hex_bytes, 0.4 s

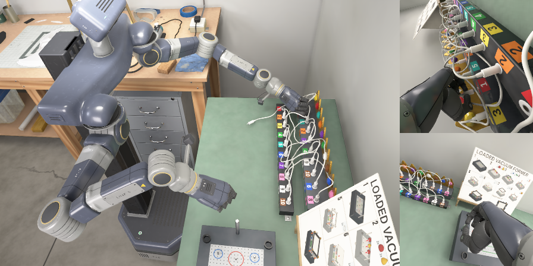R -25 773 438, 9 97 25, 94 0 -33, 0, tips 18 36 106, 18 57 108, 6 44 75, -10 40 66, -22 39 60. L 369 940 933, 90 43 4, -6 4 100, 1, tips 18 -34 107, 19 -55 109, 7 -45 63, -10 -43 56, -22 -42 51. Base. Camera 1032, -8 74 66, 99 11 0

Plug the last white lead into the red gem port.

800800800800800800FFF8008008008008008008008008008008008008008008008367FE820800800800FFF800800800800800800800800800800800800800800800800800800
